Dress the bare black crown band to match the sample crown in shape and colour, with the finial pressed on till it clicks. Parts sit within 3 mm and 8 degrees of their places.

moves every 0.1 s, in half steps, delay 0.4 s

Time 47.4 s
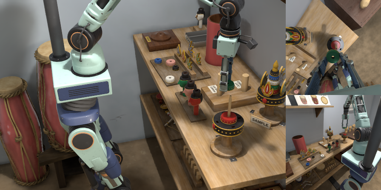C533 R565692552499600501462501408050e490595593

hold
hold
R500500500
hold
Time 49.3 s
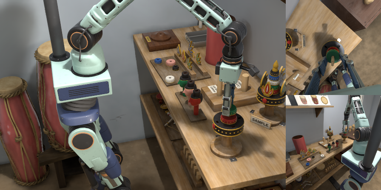C533 R567715548499600500461500408050e499605588

R500502500500500500515
R500502500500500500508
hold
hold
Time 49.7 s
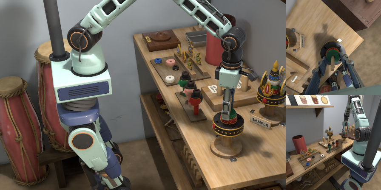C533 R567718548500600500461500408050e500606588

R500496500
R500480500
R499462502
R492460519500504500500
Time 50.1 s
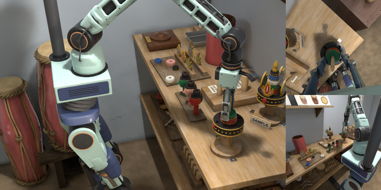C533 R567719548500600500461500408058e500606587

R485468542500508500500
R476478568500512500500
R467486588500514500466
R464492598500516500500
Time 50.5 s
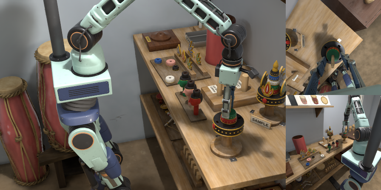C533 R567714548500600500461500408058e499604588

R463496602502518501500
R461498601501518502500
R461500601501516502500
R463502602502516501500
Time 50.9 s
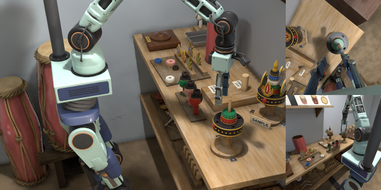C533 R562709562500600500453500411057e492596597

R464504600502516501500
R464504598502516501500
R466504600501518502500
R466504600501518502500
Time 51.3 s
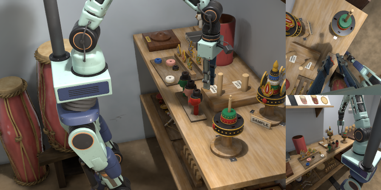C533 R554709584500600500442500418024e484589607

R465506602502516501500
R467506603502516501500
R470506602502518501500
R472506602502518501500
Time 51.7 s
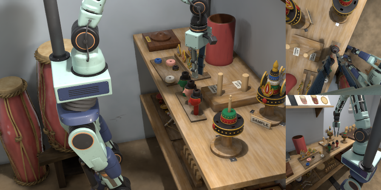C533 R546709606500600500432500427024e476585615

R473508603502516501500
R477510604500516500500
R481512605500518500500
R487512607502518501500
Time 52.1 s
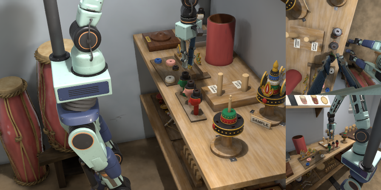C533 R539711629500600500423500436024e471584622

R493516607502516501500
R504520604502516501500e526526545
R516524601502516501500
R523526599502514501500
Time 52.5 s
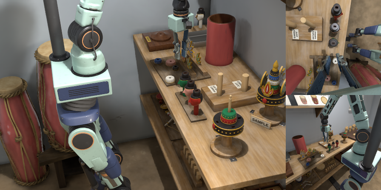C533 R534713652500600499415499447024e471585630

R526530600502514499500
R528532600502514499500
R528532596502514499500
R523530582502512499500
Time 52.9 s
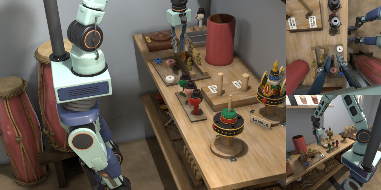C533 R534716672499600499410499457024e476591641

R520528566502510499500
R513526539
R505522518501502498500
R503512505
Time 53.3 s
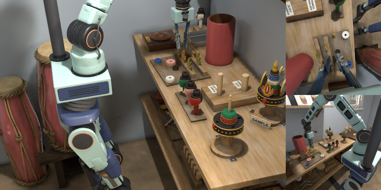C533 R539723694499600499406499467024e483602655

hold
R501500498
hold
hold
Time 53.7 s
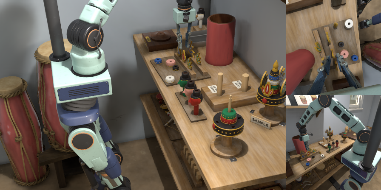C533 R543730707499600499404499473024e486610662

hold
hold
R500518500
R500538500
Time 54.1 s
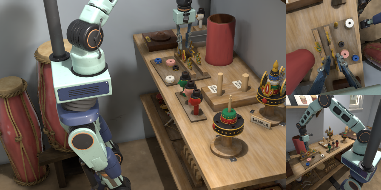C533 R543730707500600499404500473024e486610662

R500544500
R500536500
R500520500
hold
hold
